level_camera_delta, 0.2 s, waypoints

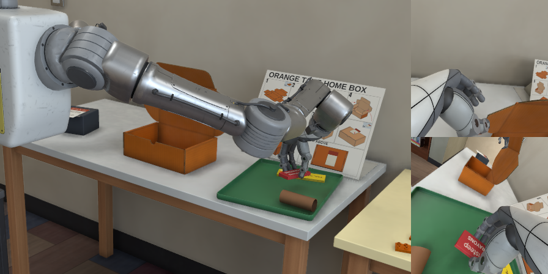R 274 571 1486, 0 100 0, -62 0 78, 34, tips 14 23 134, 25 74 135, 7 74 135, -12 72 131. L -227 395 1896, 63 71 -31, -41 -3 -91, 33, tips 15 -26 134, 25 -75 135, 7 -76 135, -11 -77 132. Base. Camera 1394, 1 31 95, 100 -4 0

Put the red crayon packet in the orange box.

R498477501500501500485t500512498i500494499m500496499r500499500 L500500500500500500499t500500500i500500499m500501500 B500500500
